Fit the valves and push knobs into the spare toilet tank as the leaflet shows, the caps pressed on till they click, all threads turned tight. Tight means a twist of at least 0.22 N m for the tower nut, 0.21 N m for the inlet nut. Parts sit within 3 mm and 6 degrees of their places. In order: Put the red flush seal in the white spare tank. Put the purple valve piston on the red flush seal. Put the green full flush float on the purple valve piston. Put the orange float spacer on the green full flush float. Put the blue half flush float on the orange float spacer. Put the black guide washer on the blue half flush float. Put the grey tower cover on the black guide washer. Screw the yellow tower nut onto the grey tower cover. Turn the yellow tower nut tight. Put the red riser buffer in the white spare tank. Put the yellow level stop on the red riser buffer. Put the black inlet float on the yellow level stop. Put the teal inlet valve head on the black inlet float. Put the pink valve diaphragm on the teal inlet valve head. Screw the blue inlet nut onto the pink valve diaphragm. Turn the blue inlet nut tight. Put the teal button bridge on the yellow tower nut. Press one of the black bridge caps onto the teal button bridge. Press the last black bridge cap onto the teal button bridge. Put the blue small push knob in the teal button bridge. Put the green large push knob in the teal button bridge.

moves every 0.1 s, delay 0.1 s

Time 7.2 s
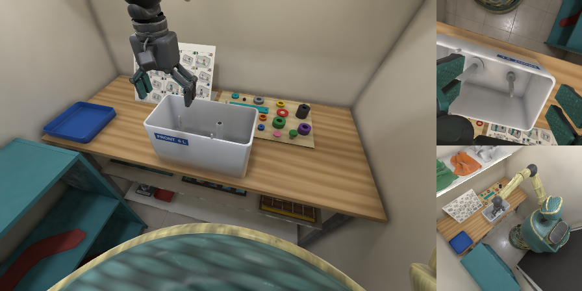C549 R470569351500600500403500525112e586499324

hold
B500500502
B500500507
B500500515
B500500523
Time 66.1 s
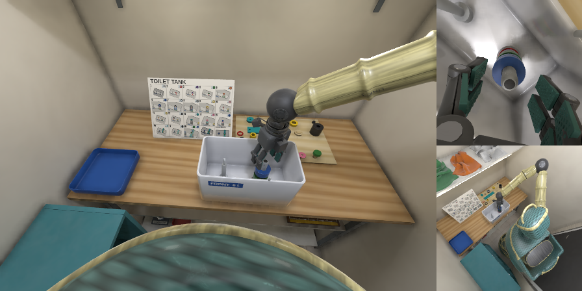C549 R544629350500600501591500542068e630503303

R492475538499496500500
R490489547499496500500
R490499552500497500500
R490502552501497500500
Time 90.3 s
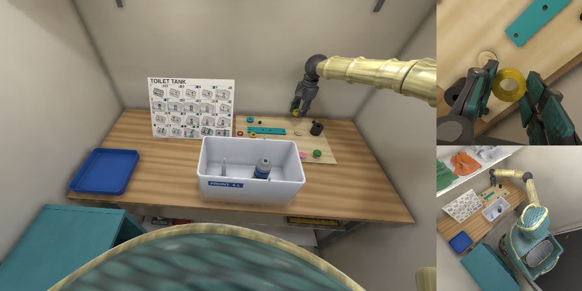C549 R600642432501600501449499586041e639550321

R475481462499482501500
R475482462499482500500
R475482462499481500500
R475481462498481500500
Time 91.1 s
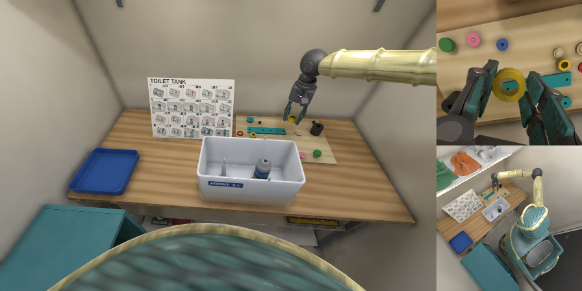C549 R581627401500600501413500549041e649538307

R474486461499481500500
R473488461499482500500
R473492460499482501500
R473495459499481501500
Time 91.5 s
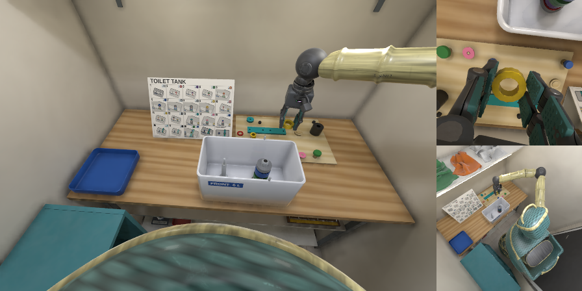C549 R570620385501600501403500523041e652533302

R473497459499481500500
R473499459499481500500
R472500459499481500500
R472501459499481500500
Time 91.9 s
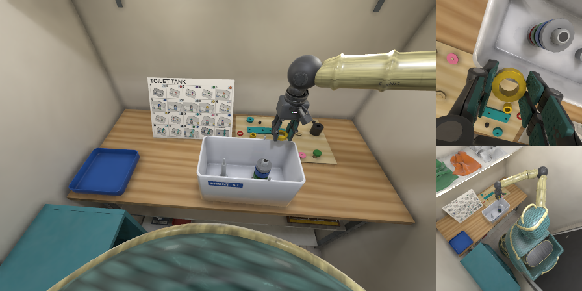C549 R558619365500600501400500491041e653530298

R474505461499483501500
R477511465499485501500
R483516475499490500500
R490518487499495500500
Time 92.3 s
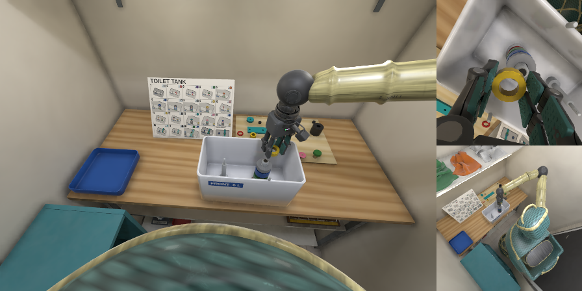C549 R548621350500600501405500470041e652530300

R496515495
R499507498
hold
hold
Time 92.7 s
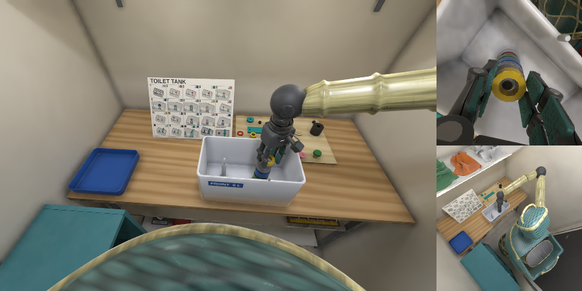C549 R546627346500600500406500466041e651532302

hold
R498502504
R497504507
R497506506
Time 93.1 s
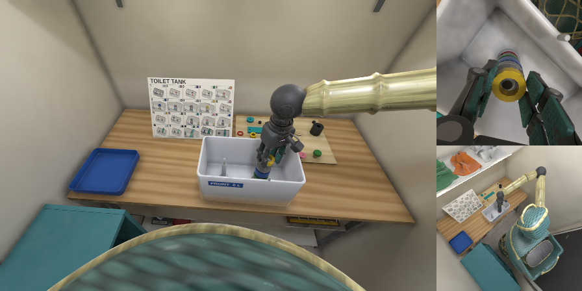C549 R545627348500600500406500466041e650532303

R497506504
R499507501e500507504
R500507500
hold
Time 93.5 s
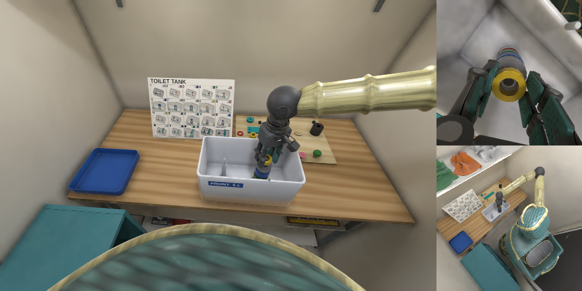C549 R545630349500600500406500466041e650535305

R500501500
hold
hold
R499505500
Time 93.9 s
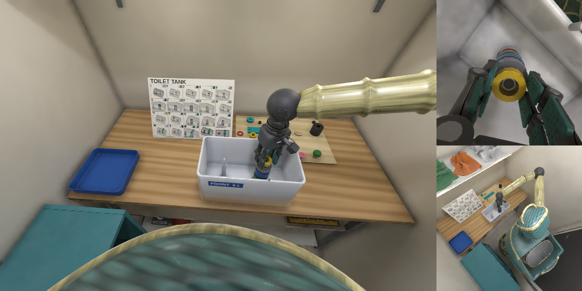C549 R545631349500600500406500466041e650535305

R499509500500504500500
R500507500500522500500
R499502500501541501500
R499502500501550500500
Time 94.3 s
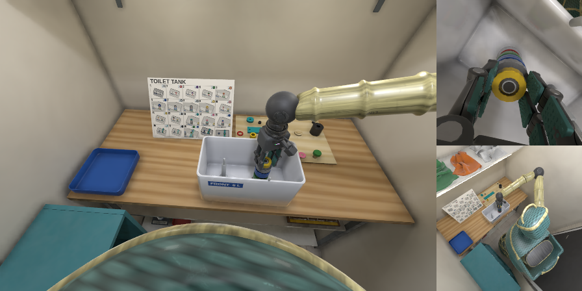C549 R545633349500600500401500487041e649534306

R499502500500552500500
R499502500500553500500e497494500
R499502500500553500500
R500502500500553500500
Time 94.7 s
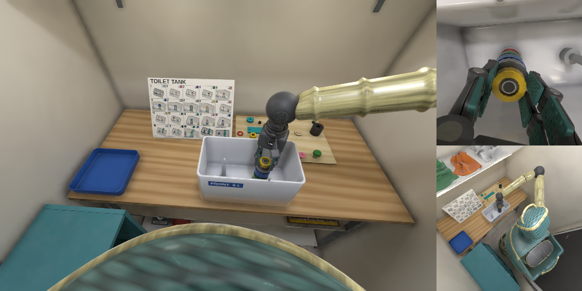C549 R545633349500600500420500560041e647530306

R500502500501552500500
R500502500501552500500
R500501500501553500500
R500501500501553500500
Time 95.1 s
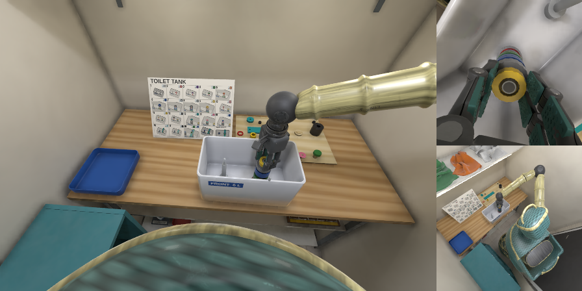C549 R545633349500600500485500599041e644525305

R500501500501550500500e495491499
R500501500501538500500
R500501499501525500500
R500501499501519500500
